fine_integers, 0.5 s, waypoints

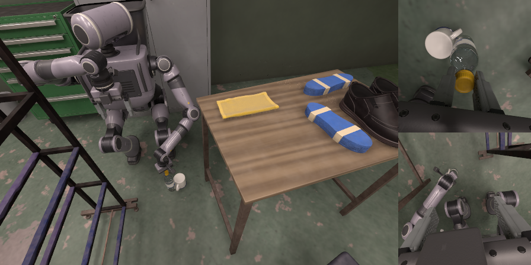R 399 60 781, 0 0 -100, 0 -100 0, 94. L 338 158 229, -9 -2 -100, 46 -89 -2, 31. Camera 1018 329 1238, -70 6 -71, 13 99 -5
39929,6026,78054,-31415,9,5,9400,33785,15812,22937,30465,7435,-1423,3060

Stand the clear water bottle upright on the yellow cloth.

39920,6018,78065,-31416,8,-3,9400,31292,20847,22995,30531,7459,-1466,2365
